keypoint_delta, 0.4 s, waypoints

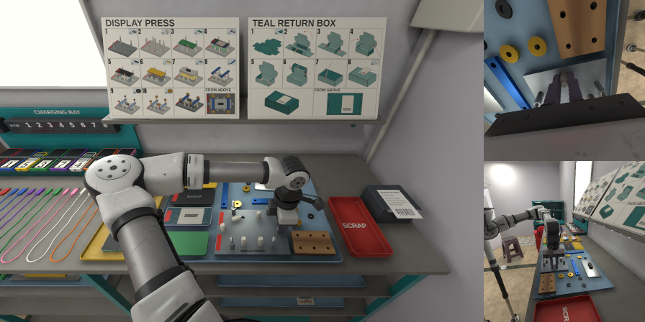R 119 531 347, -1 100 0, 0 0 -100, 15. Base. Head 0 38. Camera 564, 0 62 79, 100 0 0

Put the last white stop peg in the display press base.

R500510500500500492500500508 B500500500
